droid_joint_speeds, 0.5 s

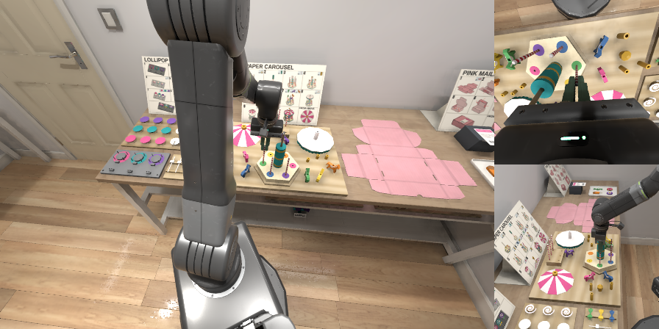R joints 35 29 98 0 53 -5, 369 -299 150, 0 0 -100, 50 87 0, 5. Torso joints 428. Camera -98 -31 685, 59 -24 -77, -38 -92 0

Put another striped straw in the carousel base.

[0.00, 0.00, 0.00, 0.00, 0.00, 0.00, 0.86, 0.000]
